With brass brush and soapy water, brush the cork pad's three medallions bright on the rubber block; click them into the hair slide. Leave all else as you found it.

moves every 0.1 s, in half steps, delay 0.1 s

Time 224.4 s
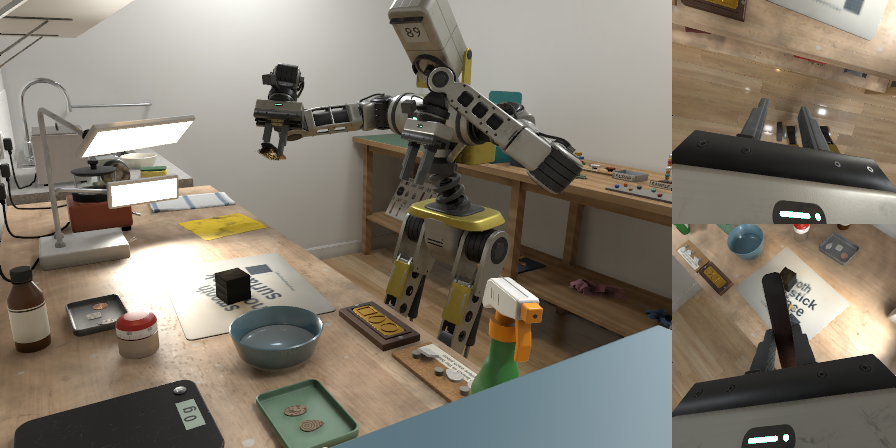C517 R463547553485573434402494516024e468542652 L542561533470594484453500588042e611549512

R462470529486532499500
R460470530486534499500
R460472533487532501500
R464476532487528501500
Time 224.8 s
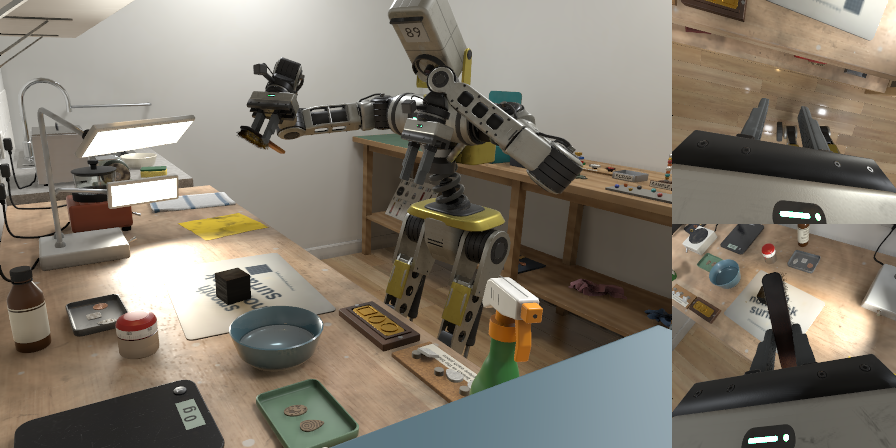C517 R454540560468566432408498540024e466542658 L542561533470594484453500588042e611549512

R473480527490522501500
R485490516494512500500
hold
R500500500
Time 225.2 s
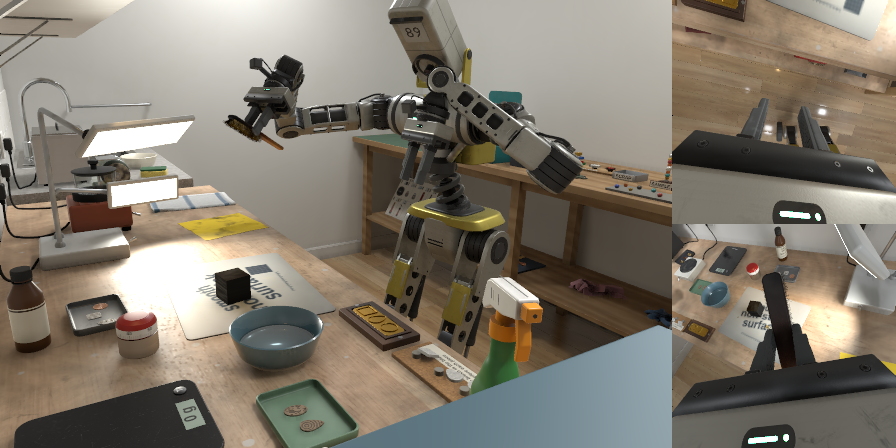C517 R450538564461563433413500550024e466542661 L542561533470594484453500588042e611549512

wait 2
B500500506
B500500515
B500500527
R500500497 L502500499 B500500537
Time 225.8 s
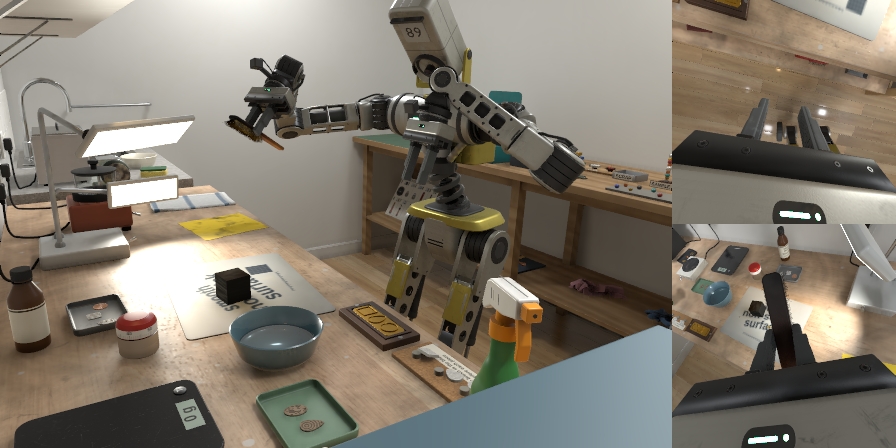C517 R452538560464563431412500547024e465542656 L545561532471594483450500587042e616549514

B500500547
R502500499 L503500500 B500500556
B500500563
R503498498 L502500499 B500500569
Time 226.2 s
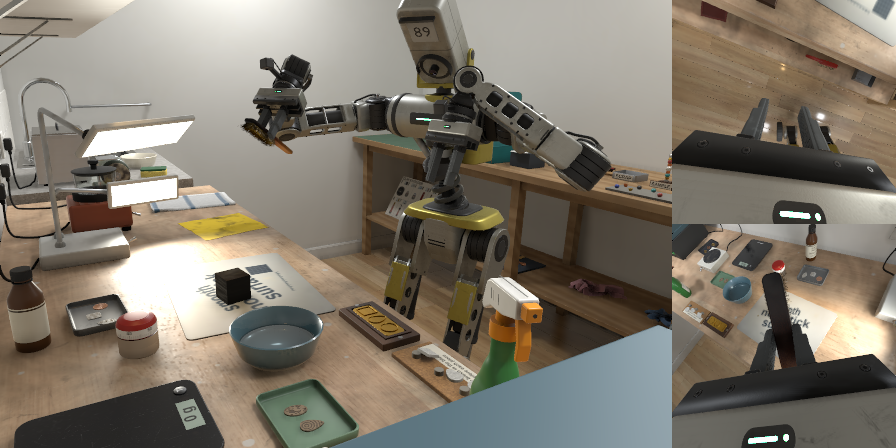C517 R466538541474563427406500533024e463542636 L561560527473594479438500578042e636549520

B500500574
L502500499 B500500577
B500500579
B500500579
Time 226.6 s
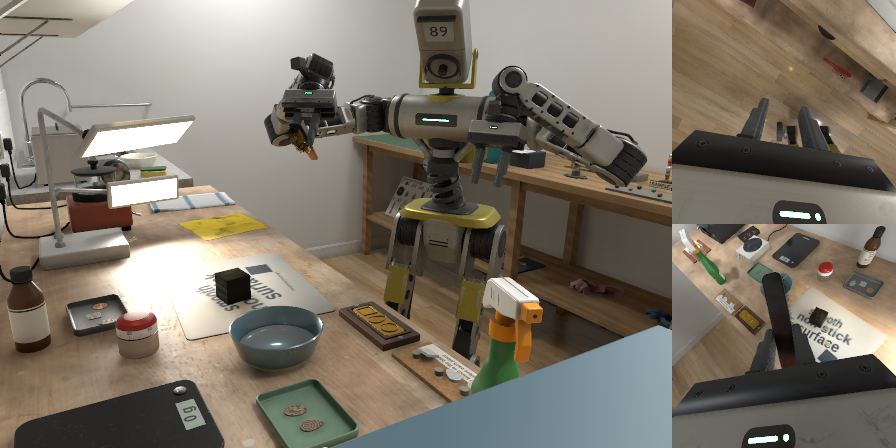C517 R491538516491563423401500511024e467541609 L587560525479594473422500562042e661549536

B500500578
B500500574
B500500569
B500500563
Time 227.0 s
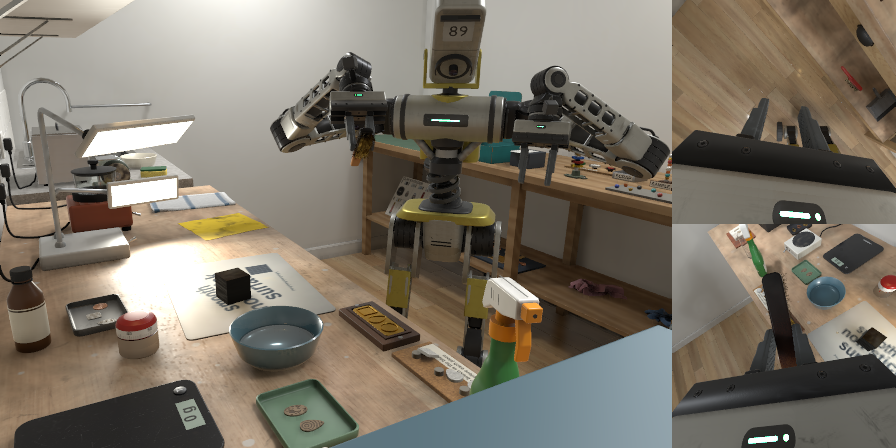C517 R521537498509563423401500488024e476541583 L613560528485594469410500543042e682549556

B500500557
R498500502 L498500500 B500500548
B500500538
B500500527
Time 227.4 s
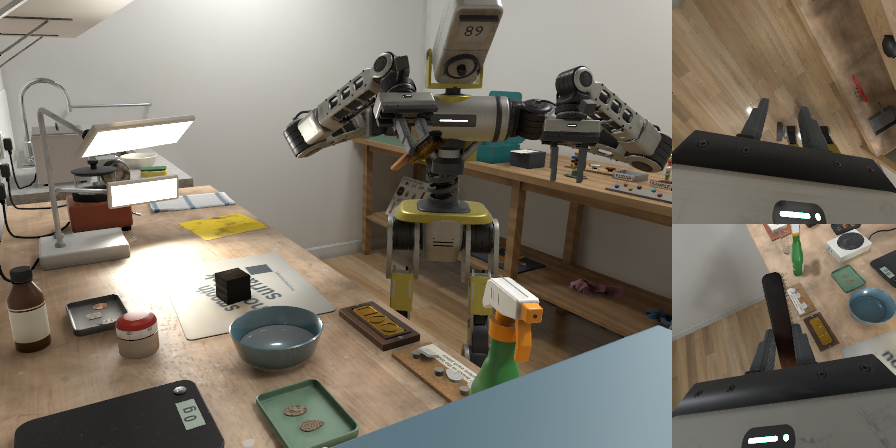C517 R544537490522563426404500472024e485541568 L630561535491594467404500527042e693549571

R498500500 B500500517
R496500500 L498500498
B506500501
L498500500 B516500499
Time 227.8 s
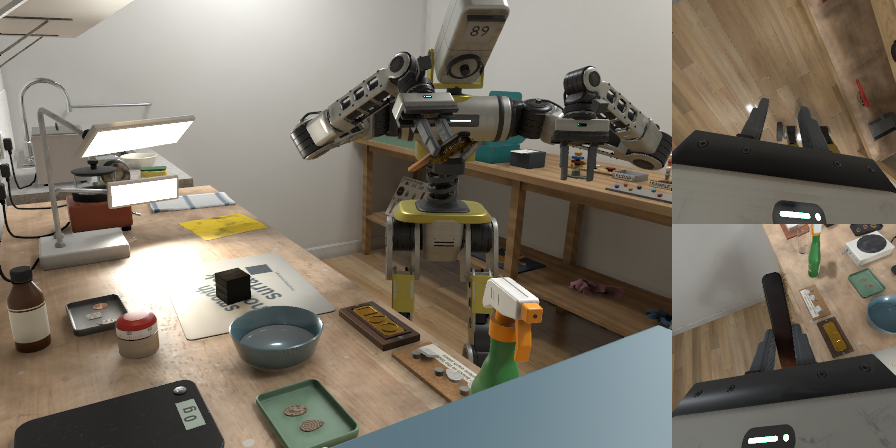C517 R550537488525563426405500468024e487542564 L634561536492594467403500523042e695549573

B528500500
B538500500
B547500500
B554500500
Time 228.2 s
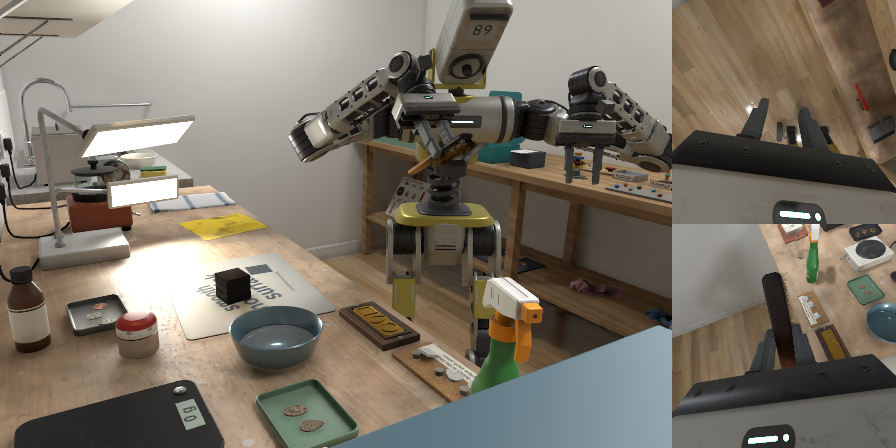C517 R549537475525563426405500468024e486542549 L633560523492594467403500523042e694549558

B560500500
B564500500
B566500500
B567500500
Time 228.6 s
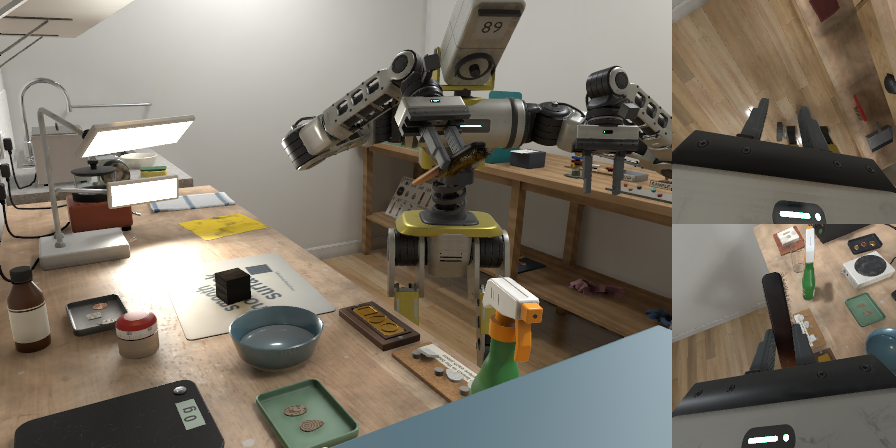C517 R547537449525563426405500468024e485542522 L631561497492594467403500523042e692549531

B566500500
B562500500
B557500500
B550500500
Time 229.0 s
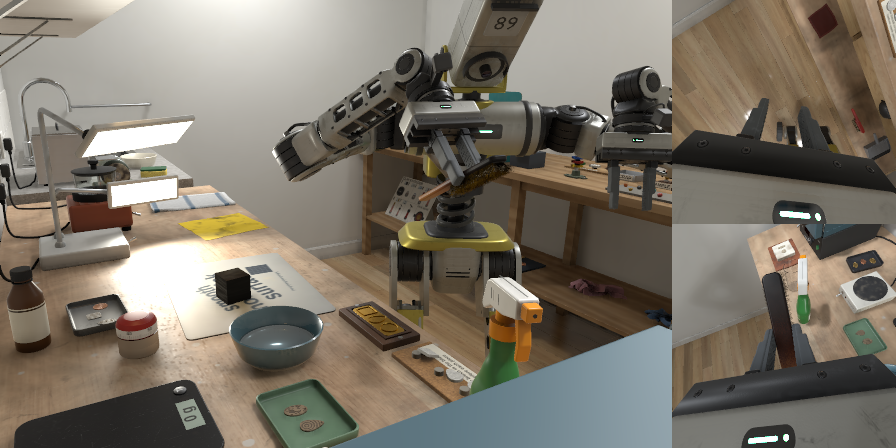C517 R546538420525563427405500468024e483542494 L630561468492594467403500523042e691549503

B542500500
B533500500
B523500500
B512500500
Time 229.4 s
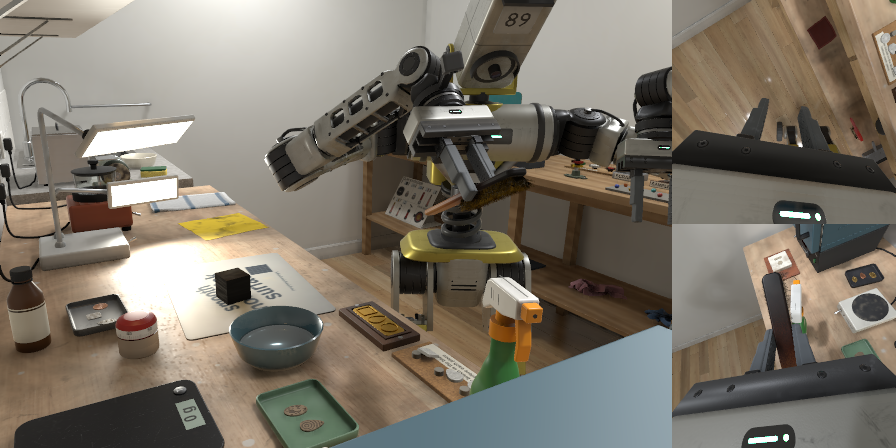C517 R545538403525563427405500468024e482542479 L629561451492594467403500523042e690549488

B503500497
B500500490
B501500480
R498502500 L498500498 B504500468
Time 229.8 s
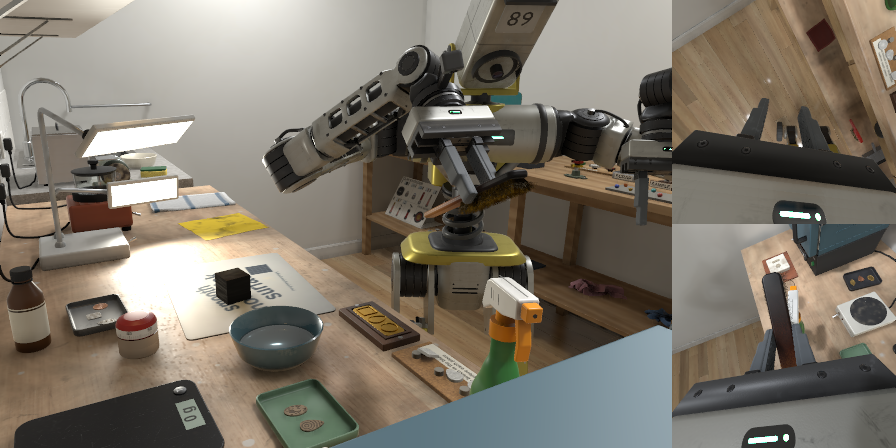C517 R542537403523563426405500470024e480542481 L627560449491594467403500525042e688549484

B505500458
R496500500 B506500449
L498500500 B506499441
R498500500500502500500 B507499434
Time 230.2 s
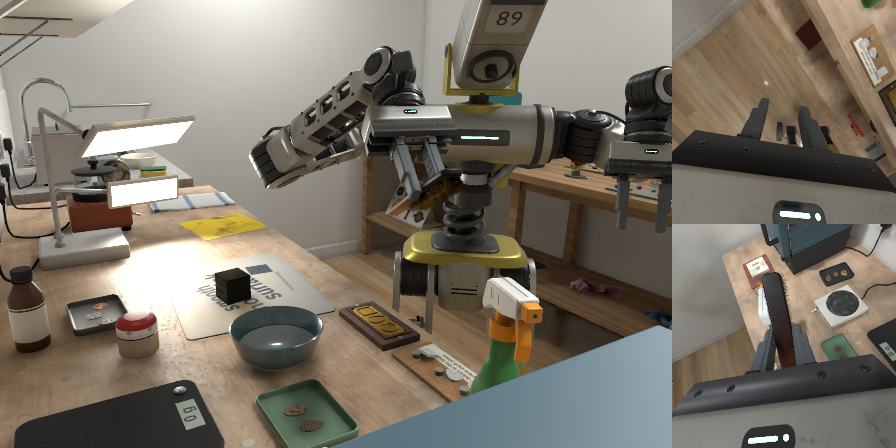C517 R522537407513563424401500483024e470542494 L612560441487594468407500538042e676549466

B508500429
B508500425
B508500422
R499500502 B508499421
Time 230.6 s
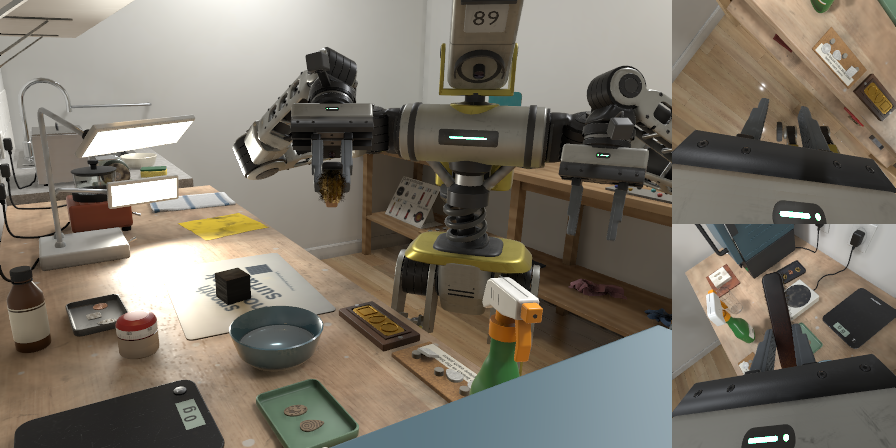C517 R492538419495563423400500506024e460542517 L587561433481594472418500557042e654549443

B508499421
B508499423
B507500427
B507500433
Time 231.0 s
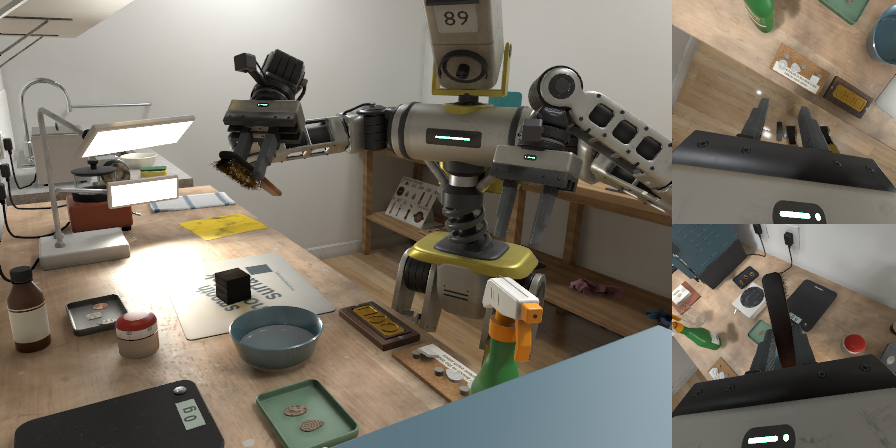C517 R462538440477563426404500529024e455542542 L559561431475594477434500575042e627549425

B506500439
B505499446
R502498499 B504499454
R502498499 B504500464
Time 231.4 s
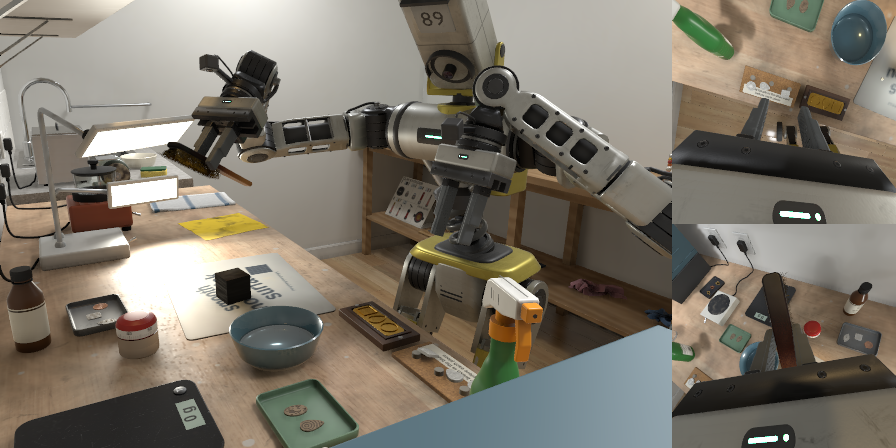C517 R446538458466563430410500544024e455542557 L539561433471594482447500585042e609549418

B503500475
L503500497 B502500486
R503500497
L503500500
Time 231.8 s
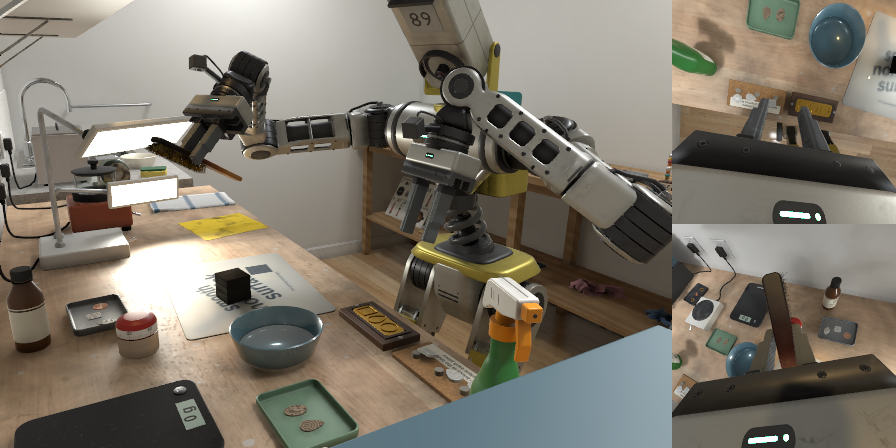C517 R439538468460563433414500551024e456542565 L530560436470594484454500589042e598549414

hold
hold
hold
L489532515501494499500e501494499
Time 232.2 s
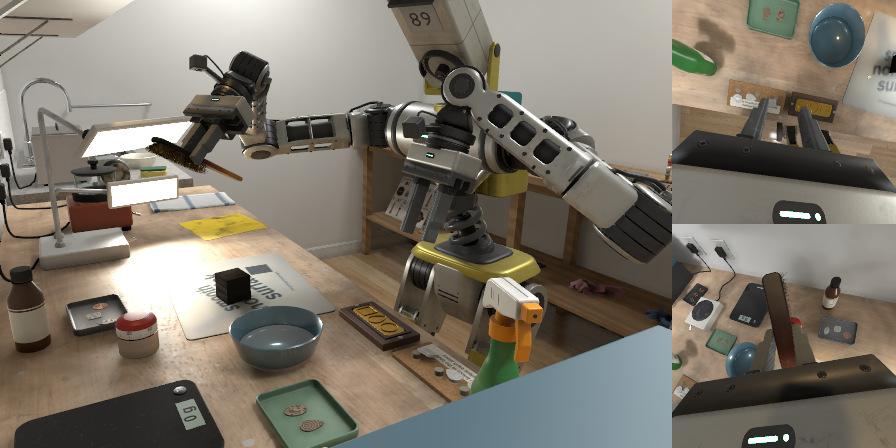C517 R439538468460563433414500551024e456542565 L530561436470594484454500589042e599549415

L480566529501490499500e500490500
L474580534500488497500e494492497
L474580534501486499500e476508503
L476578536503486497500
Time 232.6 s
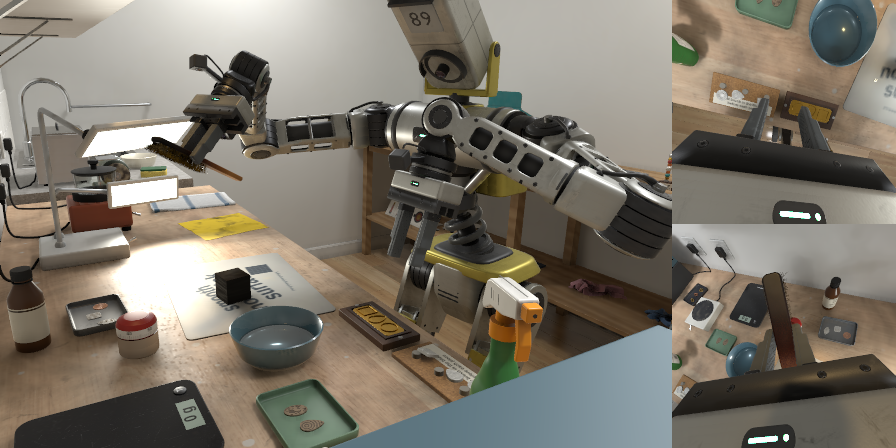C517 R439538468460563433414500551024e456542565 L525576442473595482446500584042e596549414

L479572533503490497500
L486544521501494499500
L495516507
hold
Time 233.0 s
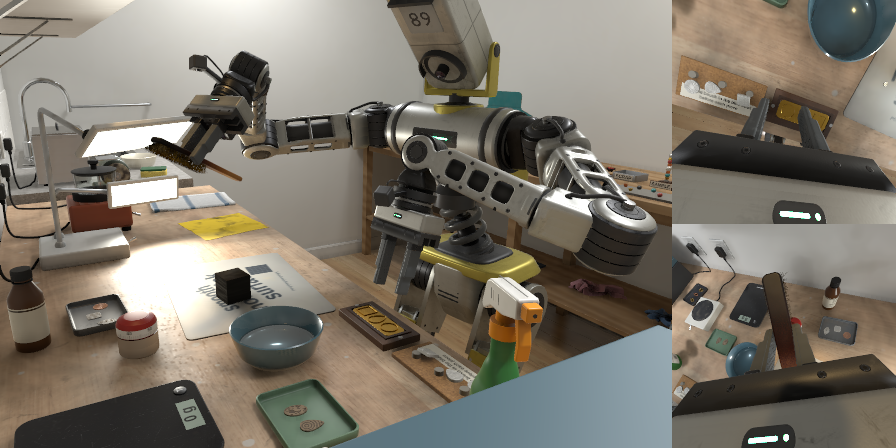C517 R439538468460563433414500551024e456542565 L522586447475595482441500581042e592554416

hold
L527516473497502506496
L553534446495504510495
L572540439494506511500
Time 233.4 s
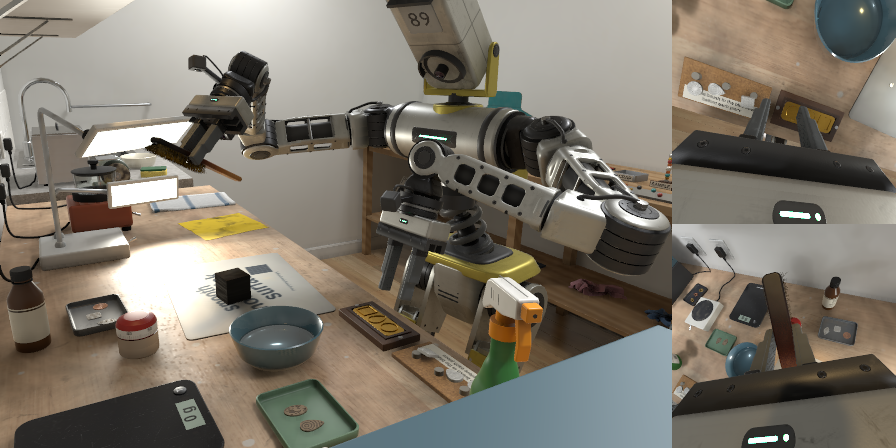C517 R439538468460563433414500551024e456542565 L528590441472594481443499582037e604553416

L569534451495506510500
L544520474497502506500
hold
L501502499500500500500
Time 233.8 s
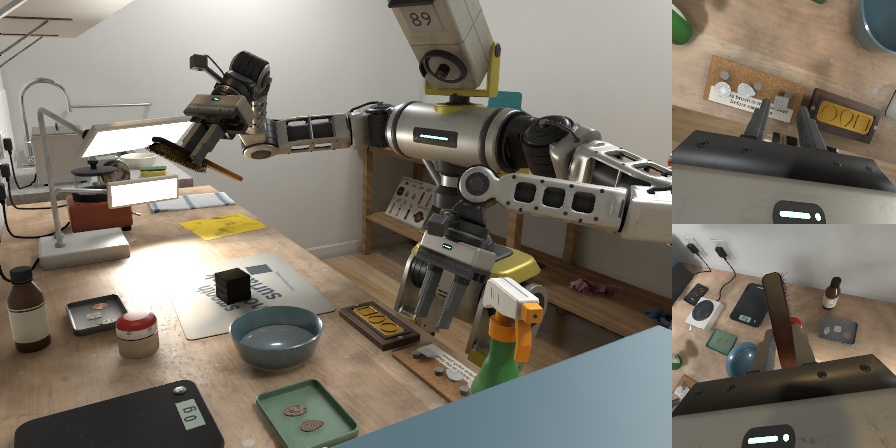C517 R439538468460563433414500551024e456542565 L537595435467592479445499583037e622549419

hold
hold
L493528495507500505500
L486556491511500509500
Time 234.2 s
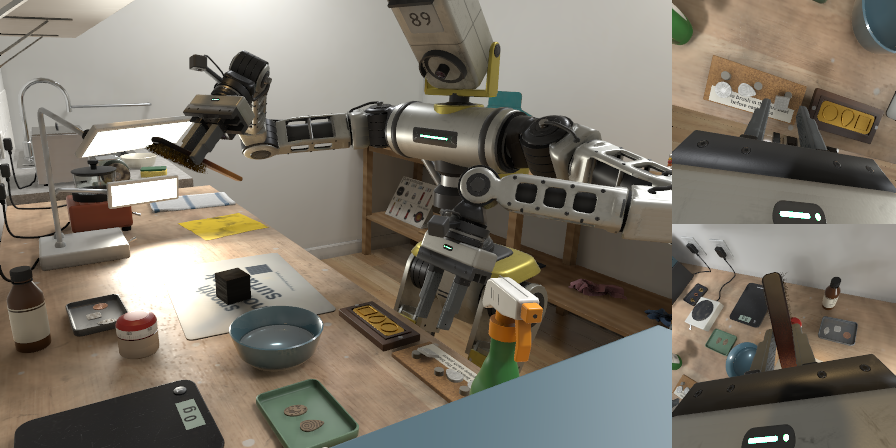C517 R439538468460563433414500551024e456542565 L537597434465592481445496583037e623549419

L491558490510498507500
L495542494505498506500
L496524498503500503500
L499512499
